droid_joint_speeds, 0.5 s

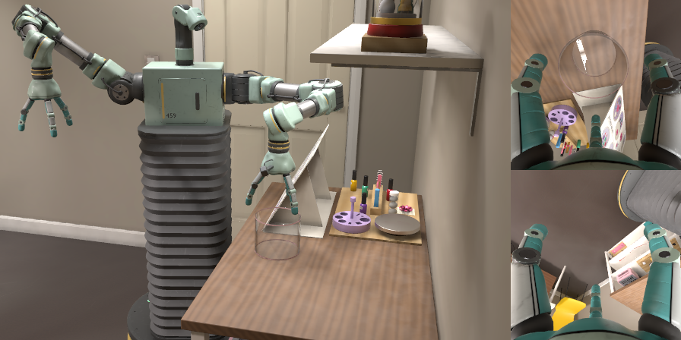R joints -8 129 12 118 -80 88 94, 355 -382 328, 0 0 -100, 0 100 0, 142, tips 0 -82 147, 71 41 147, -71 41 147. L joints 96 50 -100 92 -118 102 -78, 528 315 158, 0 0 -100, 4 -100 0, 142, tips 0 82 147, 71 -41 147, -71 -41 147. Torso joints 373. Base. Camera 1986 242 730, -95 1 -31, 0 100 1

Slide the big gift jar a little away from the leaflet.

[0.00, 0.00, 0.00, 0.00, 0.00, 0.00, 0.00, 0.00, 0.000, 0.000, 0.000, 0.000, 0.000, 0.000, 0.000, 0.000, 0.000, -0.08, -0.01, 0.00, -0.04, -0.01, -0.08, 0.01, 0.00, 0.000, 0.000, 0.000, 0.000, 0.000, 0.000, 0.000, 0.000, 0.000, 0.000, 0.000, 0.000, 0.000]
